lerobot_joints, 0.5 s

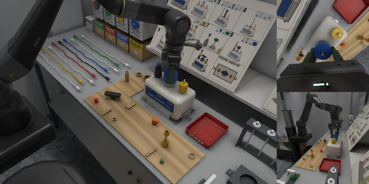R joints 25 52 56 0 72 -154, 609 -333 950, 0 0 -100, -78 -62 0, 57. Torso joints 451. Base. Camera -50 -762 1510, 56 52 -65, 69 -73 1
{"j1.pos": 25.4, "j2.pos": 52.3, "j3.pos": 55.6, "j4.pos": 0.2, "j5.pos": 72.0, "j6.pos": -154.2, "grip.pos": 52, "t1.pos": 450.9, "forward.pos": 0.0, "left.pos": 0.0, "turn_left.pos": 0.0}

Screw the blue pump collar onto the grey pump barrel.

{"j1.pos": 25.5, "j2.pos": 52.8, "j3.pos": 55.7, "j4.pos": 0.2, "j5.pos": 71.4, "j6.pos": -154.2, "grip.pos": 46, "t1.pos": 450.9, "forward.pos": 0.0, "left.pos": 0.0, "turn_left.pos": 0.0}
